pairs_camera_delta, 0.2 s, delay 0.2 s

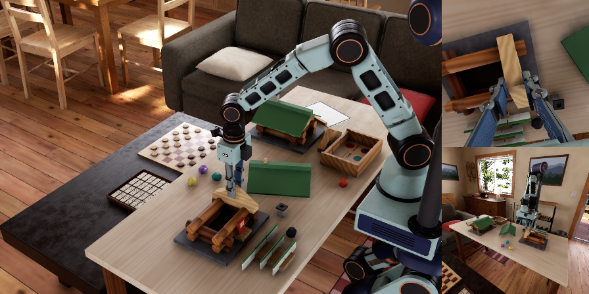R 43 126 1588, 3 83 56, 54 -48 69, 27. Base. Camera 1093, -3 -84 -55

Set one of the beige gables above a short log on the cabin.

position x=+0 y=+1 z=+2 rotation rx=-0.3 ry=+0.0 rz=+0.3 grip=+14 | base forward=+0 left=+0 turn_left=+0.0
